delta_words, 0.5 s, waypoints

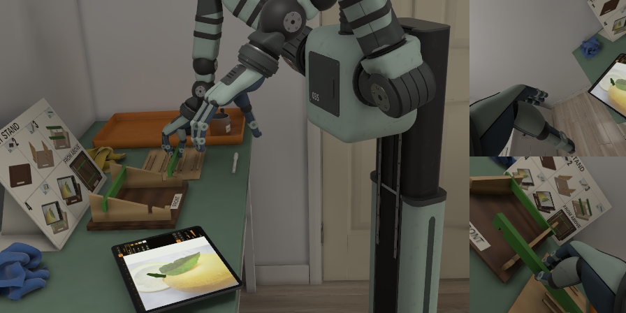R -206 592 1536, 1 100 -3, -100 1 0, 6, tips 13 28 105, 17 47 106, 3 47 105, -11 45 103. L -30 309 864, 0 100 0, 94 0 34, 81, tips 13 10 103, 18 -89 104, 3 -89 105, -11 -90 102. Base. Camera 688, -2 37 93, 100 6 0

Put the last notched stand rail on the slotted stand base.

R left 30 down 1 near 109 tipnear 1 ccw 1 close 6t499511497i500493498m500499499r500498499 L right 1 near 1 B500500500
